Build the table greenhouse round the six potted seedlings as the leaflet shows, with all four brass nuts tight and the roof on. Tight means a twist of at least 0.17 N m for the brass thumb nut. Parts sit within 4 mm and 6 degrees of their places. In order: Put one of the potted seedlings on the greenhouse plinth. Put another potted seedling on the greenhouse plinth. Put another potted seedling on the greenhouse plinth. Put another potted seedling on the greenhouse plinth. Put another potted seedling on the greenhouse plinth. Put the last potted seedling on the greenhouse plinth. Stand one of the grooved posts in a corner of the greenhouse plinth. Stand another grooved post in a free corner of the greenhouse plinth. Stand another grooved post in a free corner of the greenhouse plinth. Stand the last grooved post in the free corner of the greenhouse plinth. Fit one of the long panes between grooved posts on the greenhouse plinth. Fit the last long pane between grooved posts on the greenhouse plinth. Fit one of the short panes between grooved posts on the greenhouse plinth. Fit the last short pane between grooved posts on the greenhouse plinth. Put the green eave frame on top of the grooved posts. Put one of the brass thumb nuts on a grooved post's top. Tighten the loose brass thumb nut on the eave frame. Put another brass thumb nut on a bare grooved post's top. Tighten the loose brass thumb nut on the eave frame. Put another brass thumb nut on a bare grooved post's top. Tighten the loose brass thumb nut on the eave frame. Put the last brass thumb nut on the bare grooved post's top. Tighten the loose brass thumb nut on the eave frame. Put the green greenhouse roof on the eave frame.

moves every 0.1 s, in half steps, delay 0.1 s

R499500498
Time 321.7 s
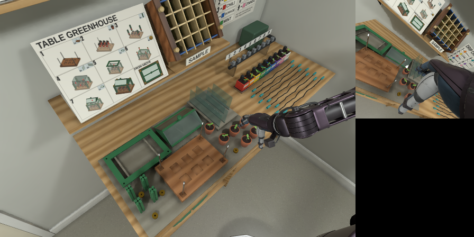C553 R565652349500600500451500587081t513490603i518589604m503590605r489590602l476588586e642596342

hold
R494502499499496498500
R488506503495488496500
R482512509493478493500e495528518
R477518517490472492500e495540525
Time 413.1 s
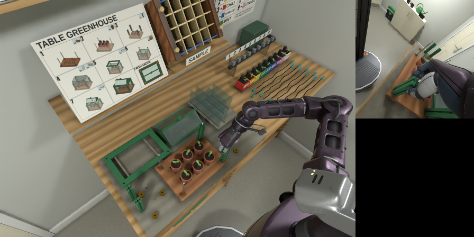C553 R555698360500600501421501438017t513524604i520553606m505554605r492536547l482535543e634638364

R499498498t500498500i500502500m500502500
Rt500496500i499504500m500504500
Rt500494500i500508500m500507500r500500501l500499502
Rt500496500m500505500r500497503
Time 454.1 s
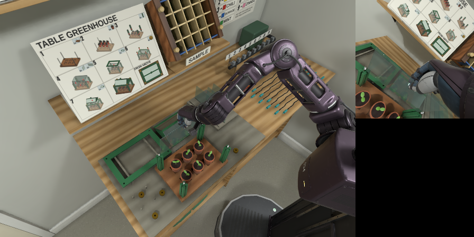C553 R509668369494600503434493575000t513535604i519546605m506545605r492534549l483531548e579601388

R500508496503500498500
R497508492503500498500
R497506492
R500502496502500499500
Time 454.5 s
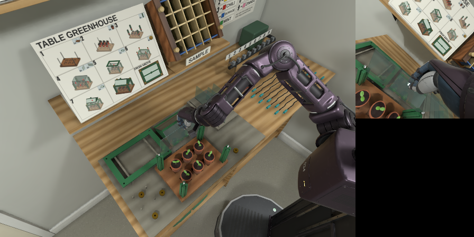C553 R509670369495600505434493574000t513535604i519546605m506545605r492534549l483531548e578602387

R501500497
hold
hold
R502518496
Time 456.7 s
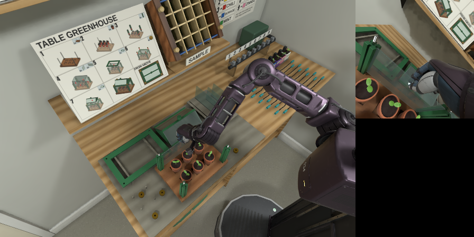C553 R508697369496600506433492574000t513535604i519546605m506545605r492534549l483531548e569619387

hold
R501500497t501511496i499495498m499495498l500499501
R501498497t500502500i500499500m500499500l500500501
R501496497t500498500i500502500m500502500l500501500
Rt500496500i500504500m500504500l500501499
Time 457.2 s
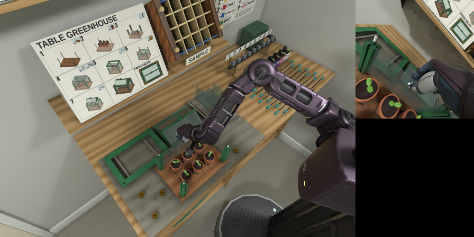C553 R508697369496600506433492574000t512534605i520546606m506546606r492534548l483531549e569619387

Rt500492499i500508499m500508499r500500501l500501500
Rt500492500i500507500r500499503
Rt500495500i500503500m500504500
Rl500501501
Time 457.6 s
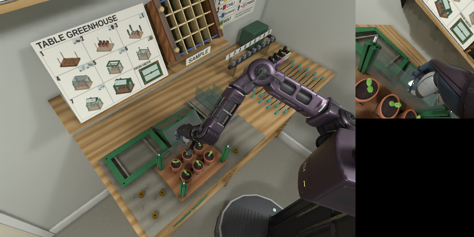C553 R508696369496600506433492574014t512526604i520554605m506553605r492534550l482532548e569619387

R502488499t500497500i500502500m500502500r499501504
R502464499
R506448506500494500500l500500501
R517450523501482497500r500500502l500500501e536464534
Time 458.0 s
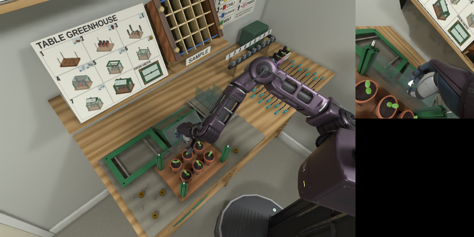C553 R508692369496600506433492574019t512524605i520555605m506555605r491534554l482532549e570617388

R526464540501470497500e549476559
R532478553501464497500e560500583
R534488557500462496500e566524593
R534494557500462496500e570530588
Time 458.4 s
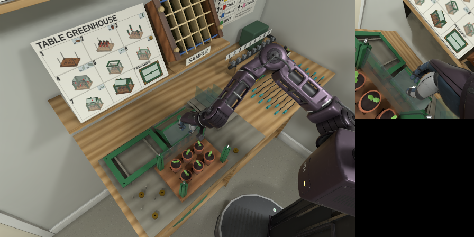C553 R513686378496600506419494559020t512523605i520556605m506556605r491534555l482532550e580613399

R533496555499462498500e575532580
R534496554499462498500e575528569
R536498556501462497500e579522561
R534498557501462497500e576526551
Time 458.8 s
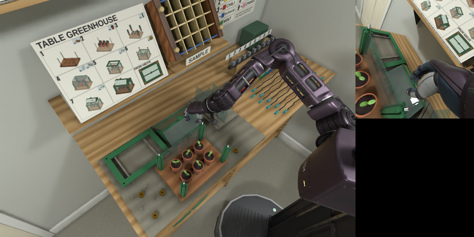C553 R520685390497600504407496535020t512523605i520556605m506556605r491534555l482532550e594619415

R533498555501462497500e575532547
R534498557500462496500
R534498557498460497500
R533498555499462498500
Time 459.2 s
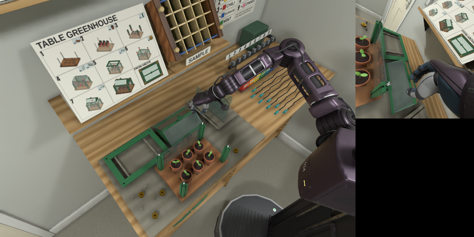C553 R527685401498600503400498509020t512523605i520556605m506556605r491534555l482532550e609624424

R533500555499462498500e557534523
R534500557501460497500
R534502557501460497500
R531502556501460497500
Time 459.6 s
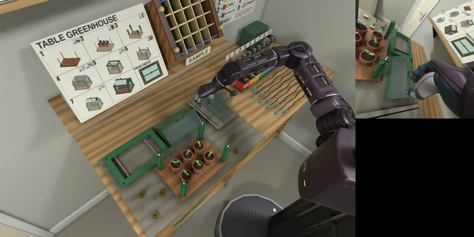C553 R534685413499600502402499483020t512523605i520556605m506556605r491534555l482532550e621630428

R533506555499460498500
R533508555499460498500
R534512557499460498500
R534516557499460498500
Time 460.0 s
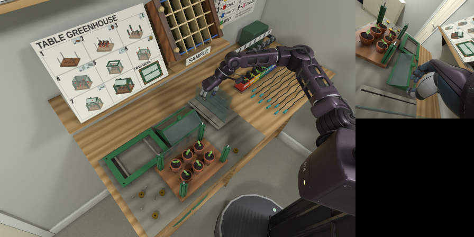C553 R540686424500600501410500457020t512523605i520556605m506556605r491534555l482532550e626634430

R531524552499464498500
R524532542502472499500
R516532525502480499500
R509524511
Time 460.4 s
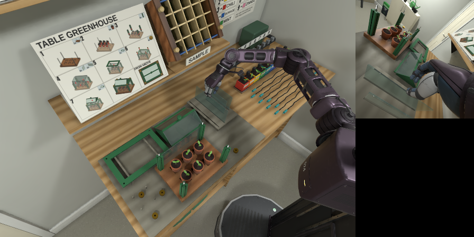C553 R546692434500600500422500438020t512523605i520556605m506556605r491534555l482532550e625639430

R504514502
hold
hold
hold
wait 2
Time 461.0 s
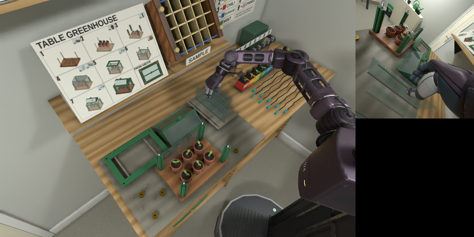C553 R547695435501600500423501436020t512523605i520556605m506556605r491534555l482532550e624640430

R499498498
hold
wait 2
R500512496t500505500i500495500m499495500
R498524497e492504498
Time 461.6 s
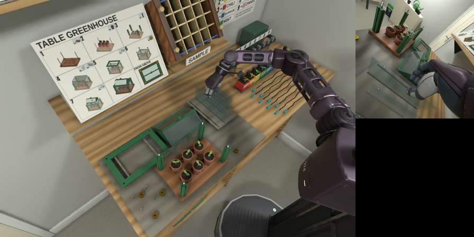C553 R547695436501600500423501436020t512523605i520556605m506556605r491534555l482532550e624640430

R498530497t500505500i500495500m500495500e490506499
R499528498t500505500i500495500m500495500e494506499
R501524497t500505500i500495500m500495500
R502518496t500505500i500494500m500495500
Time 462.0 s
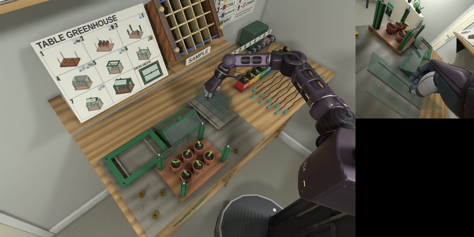C553 R546701435501600500423501436007t512529605i520549606m505549605r491534555l482532550e622641429

Rt500505500i500494500m500495500
R501502497t500505500i500495500m500495500
Rt501505498i499498499m500498499
Rt502512495i498495497m500496497r500500498l501501498
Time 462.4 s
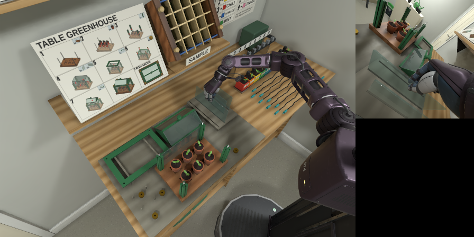C553 R546702435500600500423501436000t512532606i520545606m505544606r491534555l482532550e622642429

Rt502519491i498493495m499494495l501500498
Ri499494496r500500497
Rt502520492i498491496m499492496l501500498
Rr500500498l502498500
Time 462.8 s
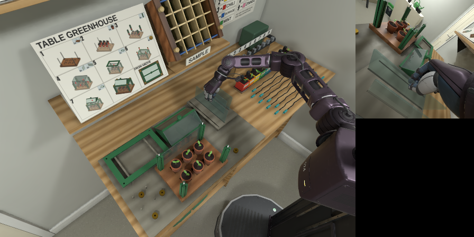C553 R546703435501600500423501436000t512534604i520545605m505545605r492534553l483533548e622642429

Rt502518493i498489496m500490496
hold
Rl501499501
Rt502519492l501499502
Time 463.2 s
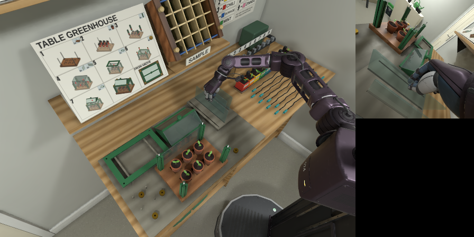C553 R546702435500600500423501436000t513533605i521544606m507544605r492534552l484531548e622642429

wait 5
R501484497
R501464497
R501436497
R501414497
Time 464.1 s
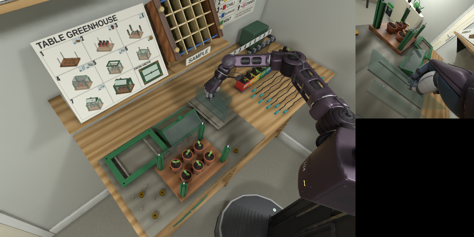C553 R546701435501600500423501436000t513533605i521544606m507544605r492534552l484530550e622641430

R501394497
R501382494e505458497
R499384479500508500500e510454496
R496390460500516500500
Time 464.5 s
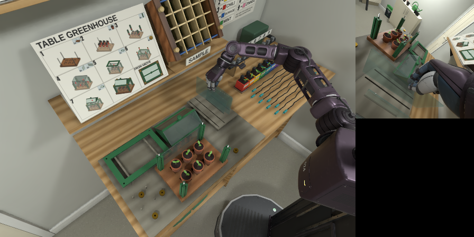C553 R546683435500600500423500436000t513533605i521543605m507544605r492534552l484530550e624635429

R493410429500530500500
R490430407500542500500
R487452390498552501500
R485466384498554501500
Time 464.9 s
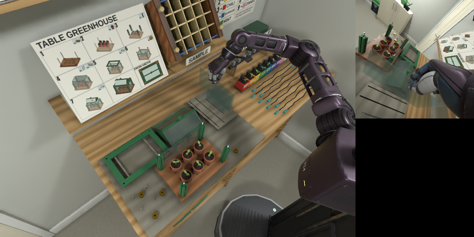C553 R545663426500600501415501448000t513533605i521543605m507544605r492534552l484530550e628628429

R484478378498556501500e488460489
R484486378498558501500e469448482
R484490378498558501500e449440473
R484494378498558501500e430434461
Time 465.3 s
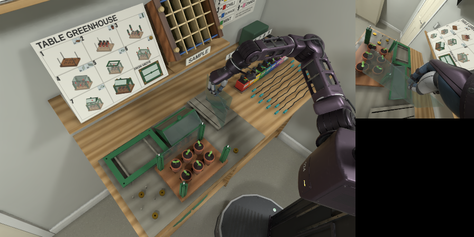C553 R541657400500600501401500488000t513533605i521543605m507544605r492534552l484530550e626620427

R484498378498558501500e413430446
R484500375498558501500e402424428
R484500375498556501500e401408397
R484500375498556501500e410396363
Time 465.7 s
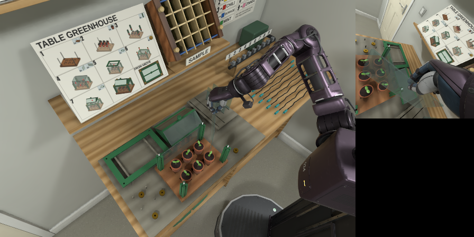C553 R538657376500600501404500527000t513533605i521543605m507544605r492534552l484530550e609606416

R484502378498558501500e422398334
R486504381498558501500e435416321
R489506398498550501500e450452347
R492508420500538500500
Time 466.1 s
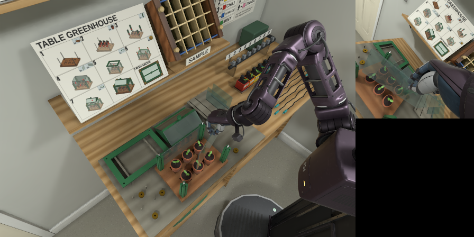C553 R534657352500600500421500562000t513533605i521543605m507544605r492534552l484530550e592586385

R495510451500522500500
R497508476500512500500
R499506491
hold
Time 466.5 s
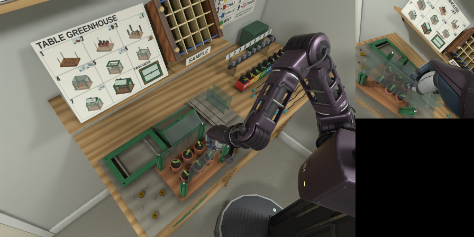C553 R532659341500600500435500576000t513533605i521543605m507544605r492534552l484530550e586584370

hold
hold
hold
hold
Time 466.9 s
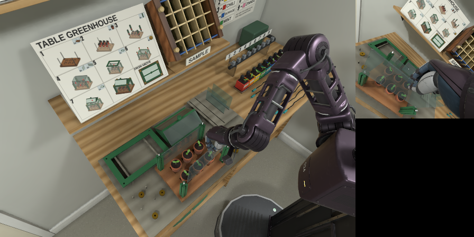C553 R532660340500600500435500576000t513533605i521543605m507544605r492534552l484530550e586585369

hold
hold
R503516501503506501500
R503534501506510501500
R503536501508510502500
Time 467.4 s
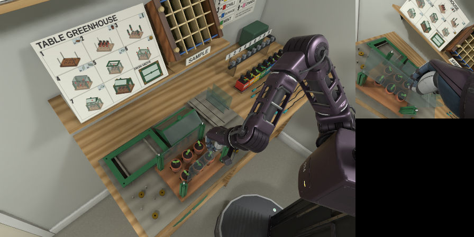C553 R532662341500600501437499578000t513533605i521543605m507544605r492534552l484530550e585585369

R502524499506508501500
R502512499
R502504499501502502500
hold
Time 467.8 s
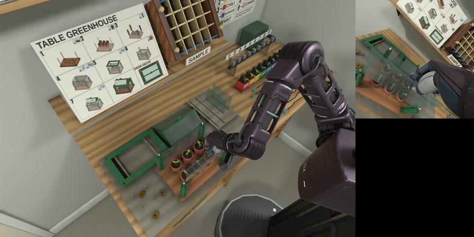C553 R532666341499600504441496580000t513533605i521543605m507544605r492534552l484530550e582587366

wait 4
R501500497
R501502497501500497500
R500504496
R501508497
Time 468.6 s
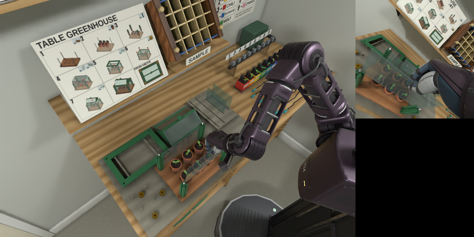C553 R532667341499600505441496580000t513533605i521543605m507544605r492534552l484530550e582587365

R502508499
R506508501
R504506500
R502508499502500499500
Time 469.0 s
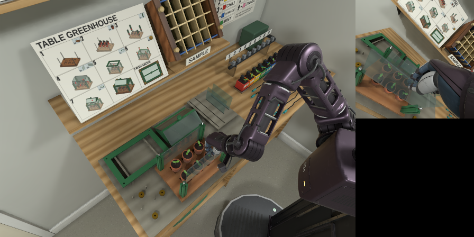C553 R533668341500600505441496580000t513533605i521543605m507544605r492534552l484530550e581588365

R498510497503500498500e488514500
R497510495503500498500e483518504
R497508495503500498500e486516504
hold
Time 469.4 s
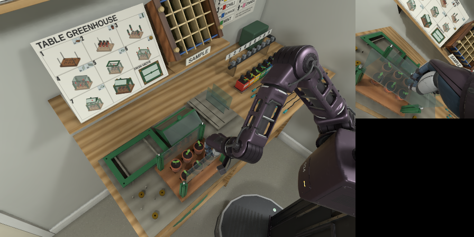C553 R532670341501600507441495580000t513533605i521543605m507544605r492534552l484530550e579590365

hold
hold
R502518499e485516507
R502542499e474532507
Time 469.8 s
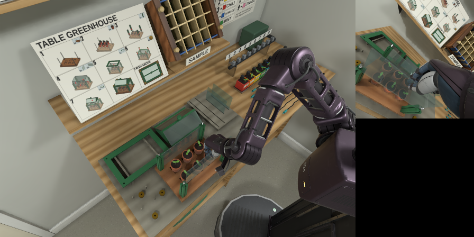C553 R532671341502600507441495580000t513533605i521543605m507544605r492534552l484530550e578591365

R502564499e462552510
R502576499501500502500e457566511
R502578499e459566507
R502572499e466558498
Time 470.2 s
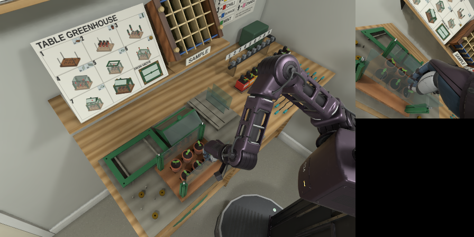C553 R532682341502600508441495580000t513533605i521543605m507544605r492534552l484530550e571601367

R503554498e476542496
R503534498
R502516499
hold
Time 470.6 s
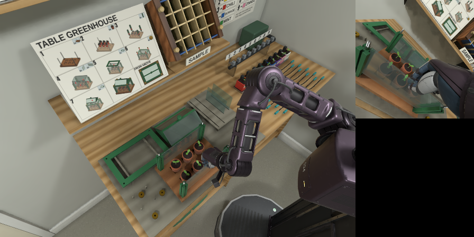C553 R532694341501600508441494580000t513533605i521543605m507544605r492534552l484530550e566610367

hold
hold
R502500499
R502504499503500501500
R502508499
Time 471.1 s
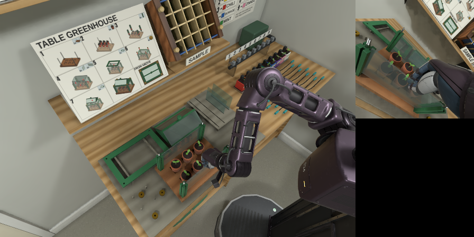C553 R532695341501600508441494580000t513533605i521543605m507544605r492534552l484530550e566610367

R502510499
R502508499
hold
hold
